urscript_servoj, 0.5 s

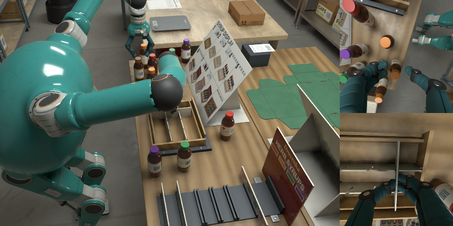R joints 134 49 -98 110 101 -68 -8, 459 -20 60, 8 5 -100, -7 100 4, 0, tips 0 -7 145, 12 9 147, -12 7 147. L joints 140 92 -86 132 -61 91 -100, 363 225 182, 0 0 -100, -98 -18 0, 37, tips 0 28 146, 12 -26 147, -12 -26 147. Torso joints 366. Base. Camera 291 -908 856, 13 73 -67, 99 -17 1
servoj([2.3442, 0.8535, -1.7042, 1.9182, 1.7675, -1.1927, -0.1333]) # right
rq_move(255) # right
set_thumb([0.000, -0.007, 0.145]) # right
set_index([0.012, 0.009, 0.147]) # right
set_middle([-0.012, 0.007, 0.147]) # right
servoj([2.4513, 1.6006, -1.4969, 2.3019, -1.0714, 1.5874, -1.7495]) # left
rq_move(180) # left
set_thumb([0.000, 0.028, 0.146]) # left
set_index([0.012, -0.026, 0.147]) # left
set_middle([-0.012, -0.026, 0.147]) # left
set_torso([0.366])
set_base([0.000, 0.000, 0.0000])

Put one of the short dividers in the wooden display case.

servoj([2.3256, 0.8488, -1.7129, 1.9243, 1.7387, -1.1740, -0.1195]) # right
set_thumb([0.000, 0.003, 0.140]) # right
set_index([0.012, 0.001, 0.143]) # right
set_middle([-0.012, -0.004, 0.142]) # right
servoj([2.4514, 1.6000, -1.4968, 2.3009, -1.0713, 1.5878, -1.7500]) # left
set_base([0.000, 0.000, -0.0003])
